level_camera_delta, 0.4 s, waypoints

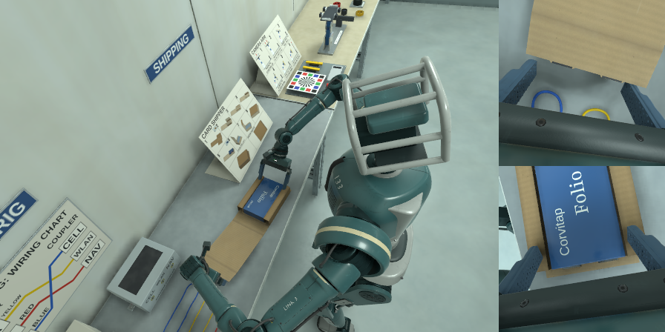R -37 1107 801, -30 82 -49, -85 0 52, 110. L -285 1118 408, 3 97 24, 87 9 -48, 109. Base. Camera 1168, -10 77 63, 99 12 0

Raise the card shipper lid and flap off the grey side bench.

R500509501501500500501 L503489507504500495499 B500500500
